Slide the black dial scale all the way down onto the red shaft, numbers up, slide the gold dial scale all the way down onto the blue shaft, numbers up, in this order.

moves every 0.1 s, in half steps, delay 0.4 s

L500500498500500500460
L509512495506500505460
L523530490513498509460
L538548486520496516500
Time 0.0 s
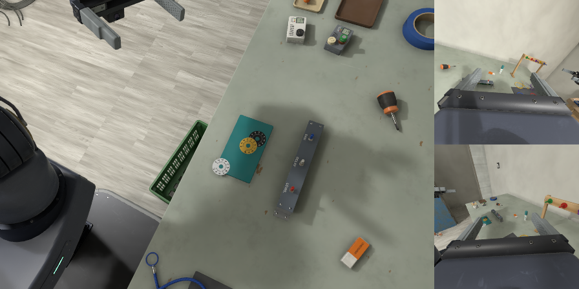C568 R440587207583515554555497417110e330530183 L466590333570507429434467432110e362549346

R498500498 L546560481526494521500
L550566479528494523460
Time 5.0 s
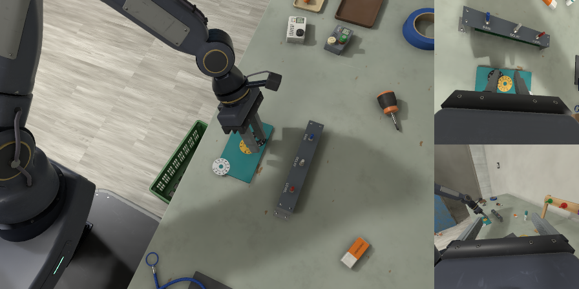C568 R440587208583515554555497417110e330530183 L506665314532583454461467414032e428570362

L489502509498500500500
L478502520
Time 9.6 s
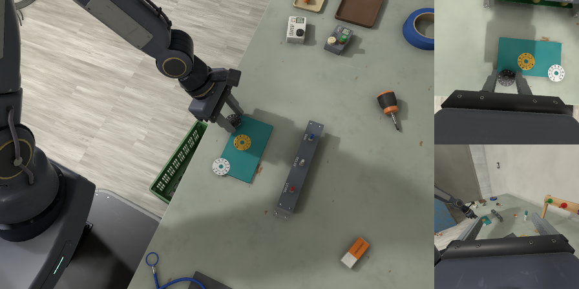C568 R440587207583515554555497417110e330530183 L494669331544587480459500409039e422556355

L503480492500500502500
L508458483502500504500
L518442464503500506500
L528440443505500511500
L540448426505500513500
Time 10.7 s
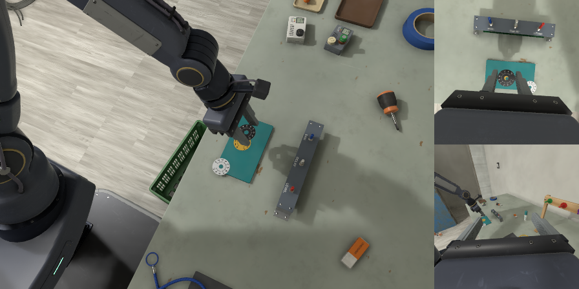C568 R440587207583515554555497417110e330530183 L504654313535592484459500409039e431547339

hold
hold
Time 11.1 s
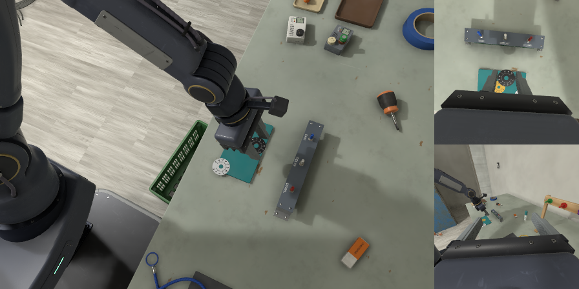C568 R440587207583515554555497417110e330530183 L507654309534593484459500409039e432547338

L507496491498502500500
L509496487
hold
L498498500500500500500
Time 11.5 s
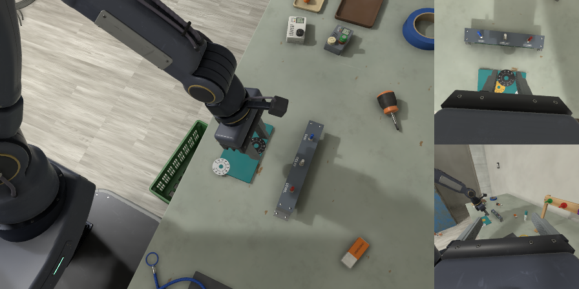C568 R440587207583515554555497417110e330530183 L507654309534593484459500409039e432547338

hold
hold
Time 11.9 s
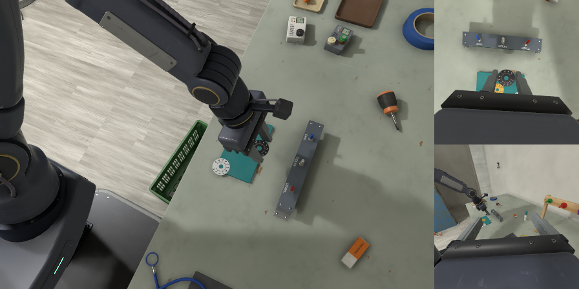C568 R440587207583515554555497417110e330530183 L508654307534593483458499409039e433548338

hold
L510498485502514500500
L519498468502526502500e522528518
L524498460502532502500e530542525
L524498462504534502500e532546525
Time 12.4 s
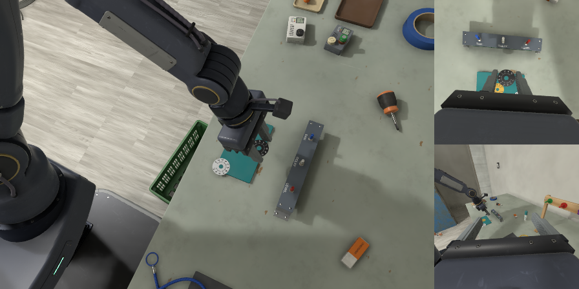C568 R440587207583515554555497417110e330530183 L508654307534593483458499409039e433548338

L524498462504536502500e534550524
L526498460502534502500e536552520
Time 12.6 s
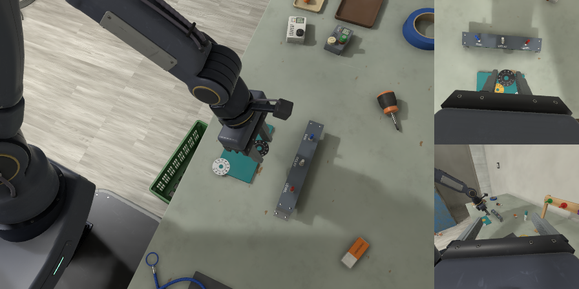C568 R440587207583515554555497417110e330530183 L510653305532593482452499412039e436550340

L524498464502532500500e537552516
L519496468502528500500e533548511
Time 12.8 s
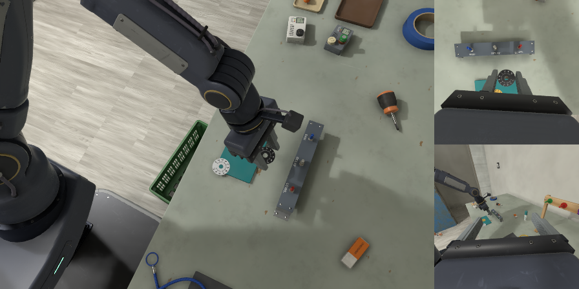C568 R440587207583515554555497417110e330530183 L512654301529593479442499419039e439555343

L510496479502516500500e519530506
L503498492500506500500e508512501
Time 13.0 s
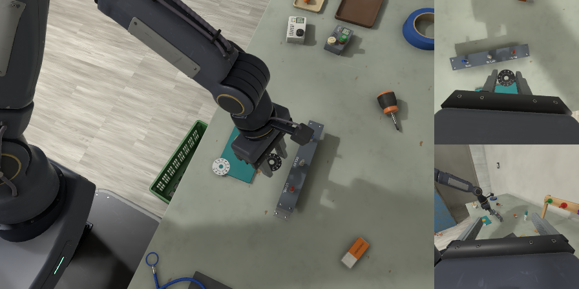C568 R440587207583515554555497417110e330530183 L515654297525594476431500427039e443561345

Le502502500
hold
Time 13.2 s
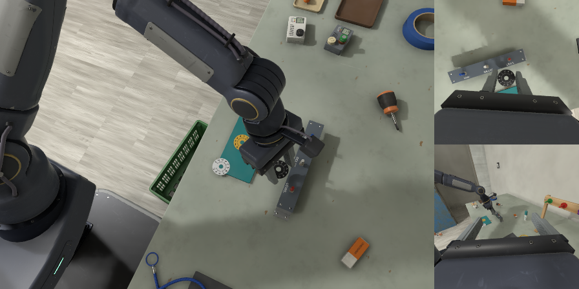C568 R440587207583515554555497417110e330530183 L518654293521594474424500435039e446566346

hold
hold
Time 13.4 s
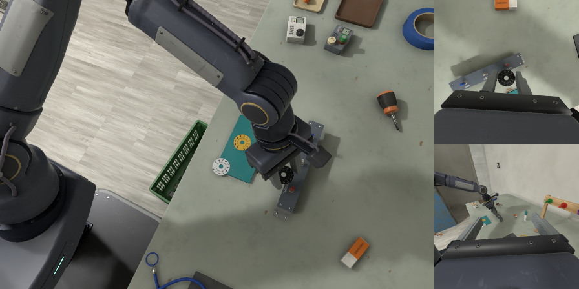C568 R440587207583515554555497417110e330530183 L519653291520594474421500439039e447567346

hold
hold
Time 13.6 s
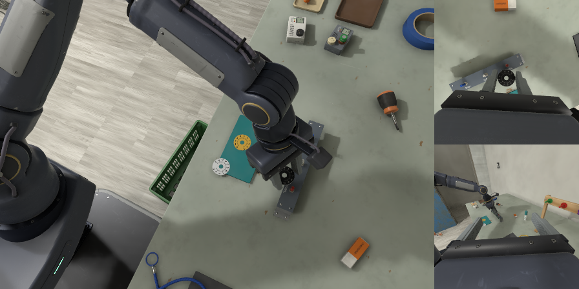C568 R440587207583515554555497417110e330530183 L519653291520594474420500439039e447567347

L507498487
L517500474502500500500e523518488
L519502472e527526491
L514506477e521524494
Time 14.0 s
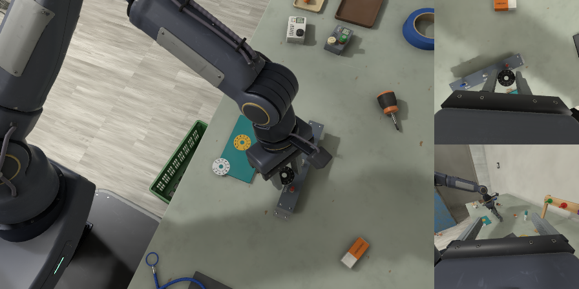C568 R440587207583515554555497417110e330530183 L519653291520594474421500439039e447567347

L507510487
L501514494
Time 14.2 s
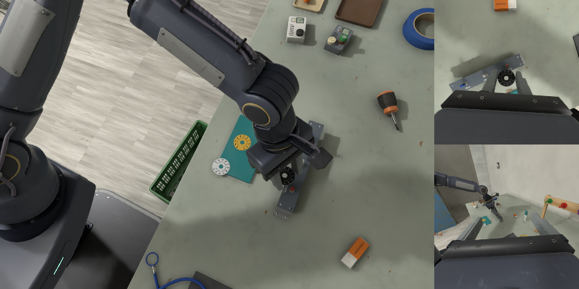C568 R440587207583515554555497417110e330530183 L520653290520594474421500439039e450569345

L498516500
L498516500
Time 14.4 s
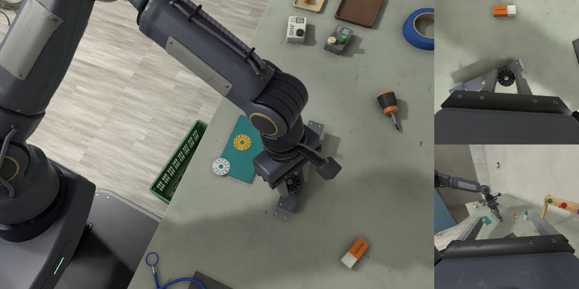C568 R440587207583515554555497417110e330530183 L523654287520595474420500439039e452572345

L498510500
hold
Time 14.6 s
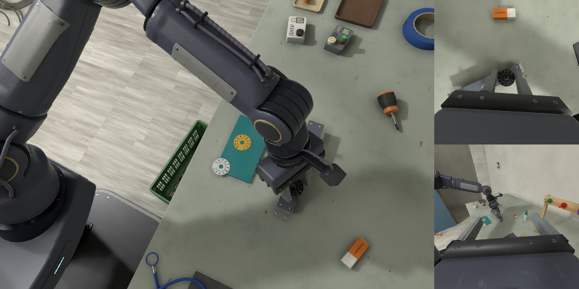C568 R440587207583515554555497417110e330530183 L523656286520595474421500439039e453573344

hold
hold
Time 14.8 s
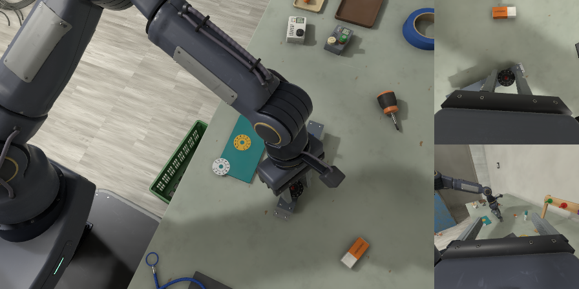C568 R440587207583515554555497417110e330530183 L523657285520595474420500439039e453573344

hold
hold
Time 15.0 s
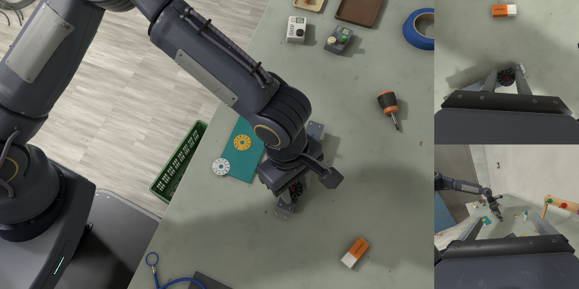C568 R440587207583515554555497417110e330530183 L523659285520595474420500439039e454574344

L498502500
L498508502
L498510502
L498506502
L498504502
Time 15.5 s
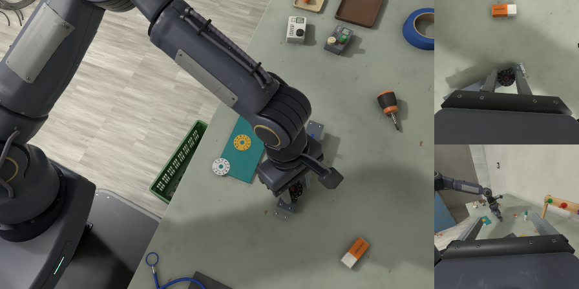C568 R440587207583515554555497417110e330530183 L523659285520595474421500439039e454574344

hold
L496502500
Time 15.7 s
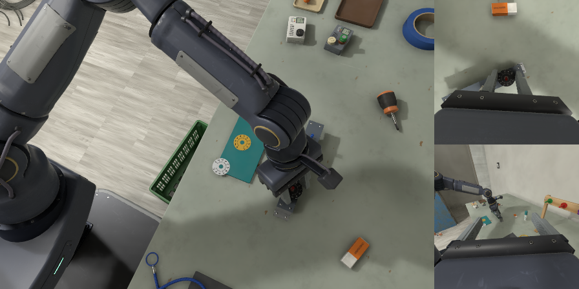C568 R440587207583515554555497417110e330530183 L523660286520595474421500439039e454575345

hold
L496500498
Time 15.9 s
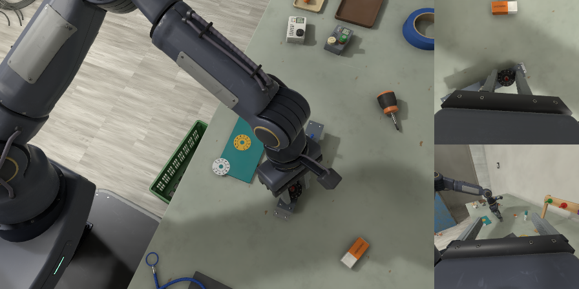C568 R440587207583515554555497417110e330530183 L523660286520595474421500439039e454575345

L498500498
hold
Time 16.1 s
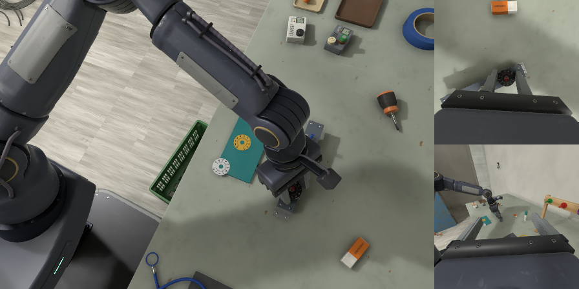C568 R440587207583515554555497417110e330530183 L523661286520595474421500439039e454575345

L500498498
L500500498
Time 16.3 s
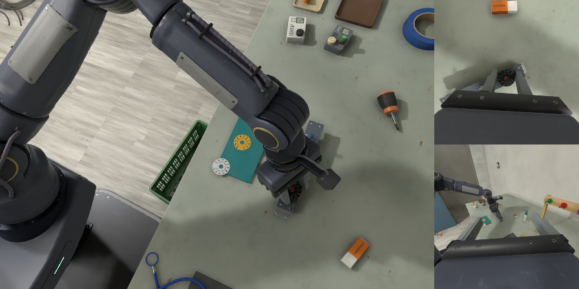C568 R440587207583515554555497417110e330530183 L523661286520595474421500439039e454575345

L500500500
hold
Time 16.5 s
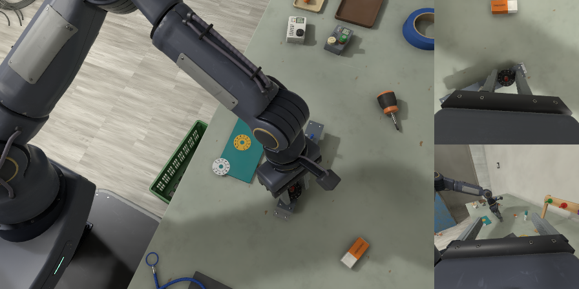C568 R440587207583515554555497417110e330530183 L523661286520595474421500439039e454575344

L498502500
hold
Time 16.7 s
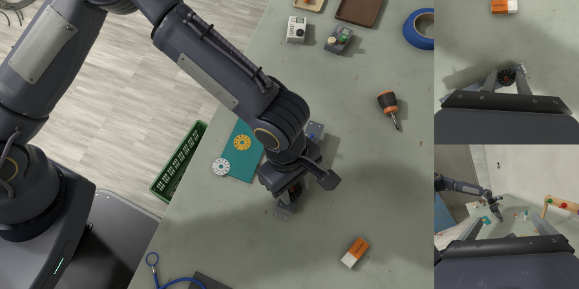C568 R440587207583515554555497417110e330530183 L523661286520595474421500439039e454576344

hold
L498498500
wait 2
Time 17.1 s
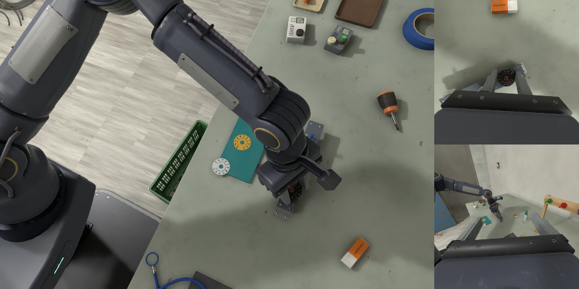C568 R440587207583515554555497417110e330530183 L523661286520595474421500439039e454576345

hold
L498498500500500500511
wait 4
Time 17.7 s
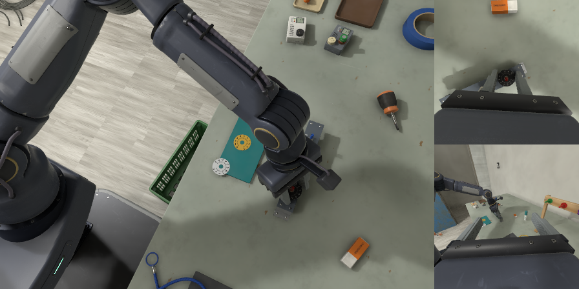C568 R440587207583515554555497417110e330530183 L523661286520595474421500439039e454575345

hold
L498476500
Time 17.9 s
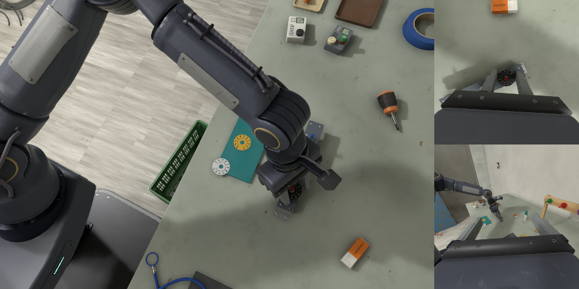C568 R440587207583515554555497417110e330530183 L523661286520595474421500439050e454576344

L494454503498498498482
L479450524496496496500
L461464546493492493500
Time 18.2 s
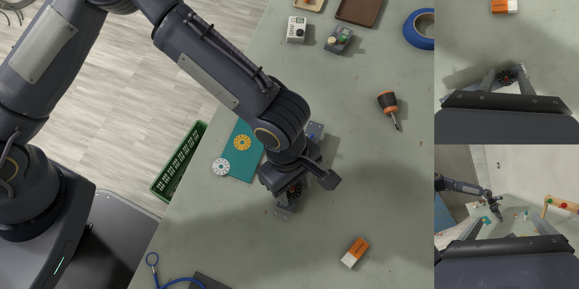C568 R440587207583515554555497417110e330530183 L523661286520595474421500439050e454576344

L447482567489488491500
L438500576487486489500
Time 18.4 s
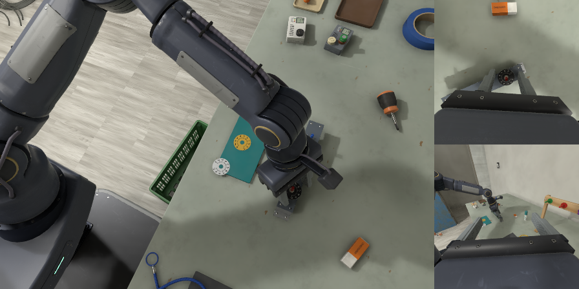C568 R440587207583515554555497417110e330530183 L523657286520594474421500439050e453573345

L436518580487488491500
L438532574491490493500
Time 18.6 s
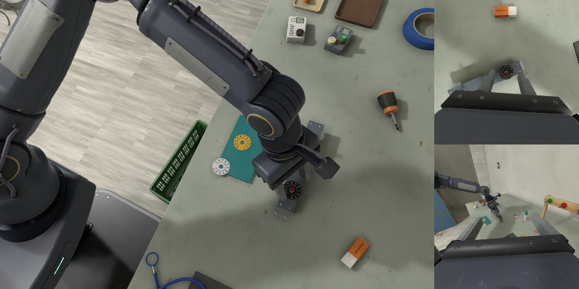C568 R440587207582515554556497417110e330530183 L519653291523593472423501437036e446569349

L450536561492492495500
L463530544494496495500
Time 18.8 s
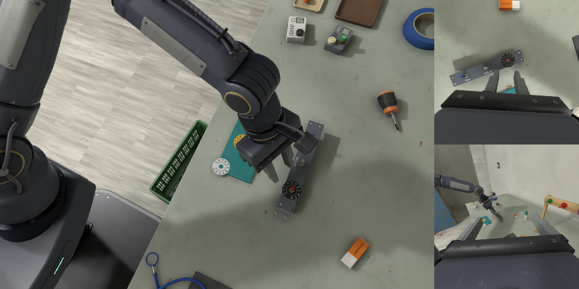C568 R440587207582515555556497417110e330530183 L513653299529591470426501432032e436565354

L480516522498498498500
L491506507
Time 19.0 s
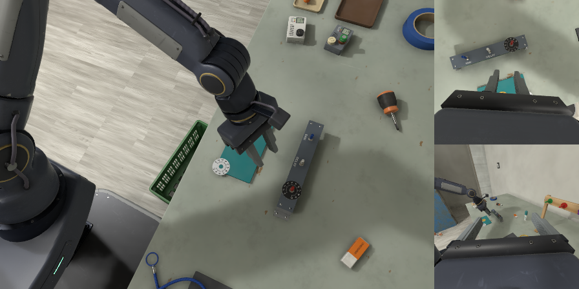C568 R440587207582515554555497417110e330530183 L507656307533589467429500430032e428565359

hold
hold
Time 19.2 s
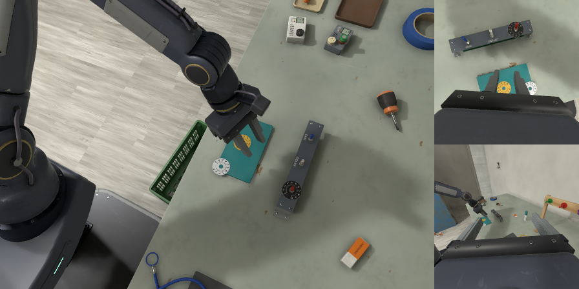C568 R440587207583515554555497417110e330530183 L503660312535587466430500428032e423566363

hold
hold
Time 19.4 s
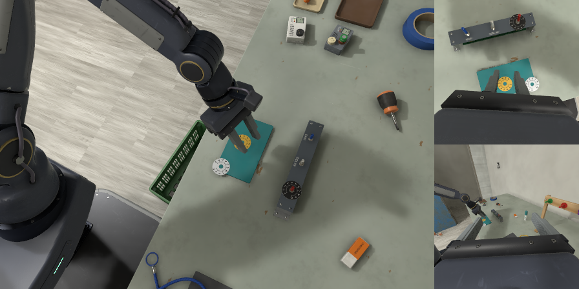C568 R440587207583515554555497417110e330530183 L502660313535587466430500428032e423567363

hold
L500520498
L500540498
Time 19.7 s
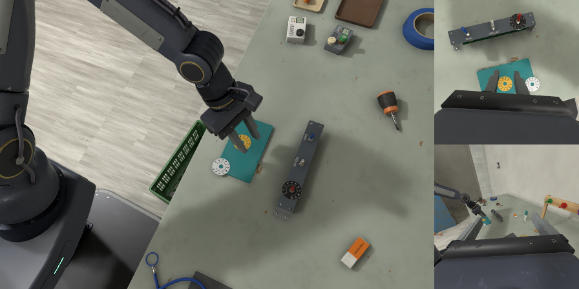C568 R440587207583515554555497417110e330530183 L502661313535587466430500428032e423567363

L500540498
L498524498
L496512500
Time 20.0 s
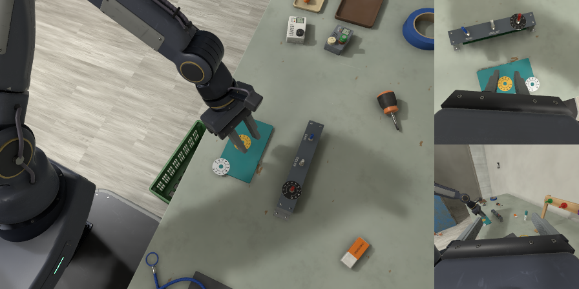C568 R440587207583515554555497417110e330530183 L502662313535587466430500428032e424567363

hold
hold
